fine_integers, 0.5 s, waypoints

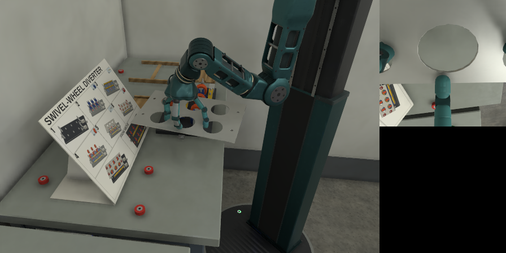R 345 -144 139, 12 8 -99, -3 100 7, 85, tips 0 -67 152, 69 40 152, -5 3 149. Base. Camera 805 468 632, -53 -65 -55, -78 63 1
34486,-14403,13853,-380,30192,1147,8457,0,-6734,15195,6854,3957,15206,-458,264,14922,0,0,0

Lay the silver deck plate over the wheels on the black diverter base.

27206,-27575,14247,8362,28761,-38,6996,0,-2640,14793,1442,750,14897,-259,169,14951,1,0,8
